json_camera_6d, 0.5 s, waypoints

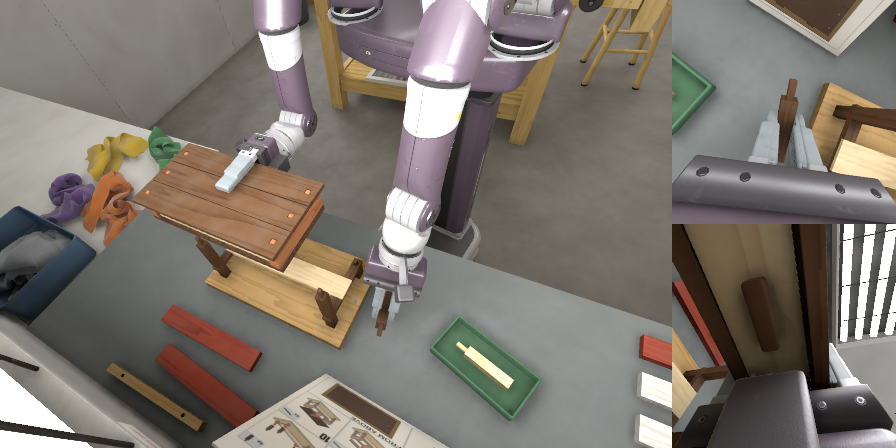R -180 -45 625, -46 75 -47, -14 -58 -80, 65. L 87 157 641, -11 82 56, -96 -23 15, 17. Base. Camera 680, -14 -59 -79
{"right": {"position": [-0.180, -0.045, 0.625], "rotation": [0.878, 0.300, -0.373, -0.140, -0.584, -0.800], "gripper": 0.065}, "left": {"position": [0.087, 0.157, 0.641], "rotation": [-0.251, 0.522, -0.815, -0.961, -0.232, 0.147], "gripper": 0.017}, "base": [0.000, 0.000, 0.000]}

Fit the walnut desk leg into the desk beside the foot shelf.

{"right": {"position": [-0.179, -0.045, 0.624], "rotation": [0.878, 0.300, -0.373, -0.137, -0.589, -0.796], "gripper": 0.025}, "left": {"position": [0.062, 0.127, 0.630], "rotation": [-0.404, 0.151, -0.902, -0.747, -0.623, 0.230], "gripper": 0.000}, "base": [0.000, 0.000, 0.000]}
